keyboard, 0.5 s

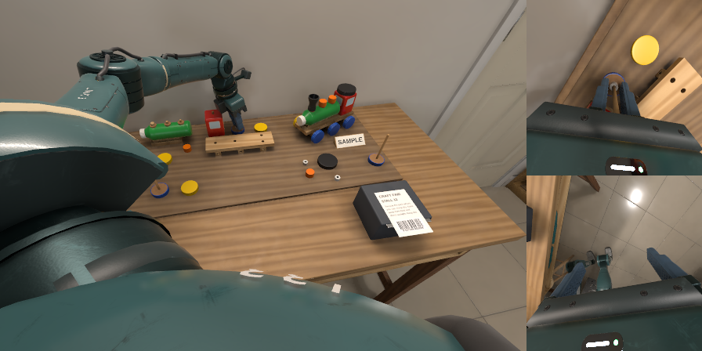R 461 317 22, 1 100 0, 77 -1 -64, 110. L -86 488 659, 16 98 11, 57 0 -82, 21. Base. Head 40 49. Camera 528, 0 75 66, 100 0 0

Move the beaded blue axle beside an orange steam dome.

L> r8
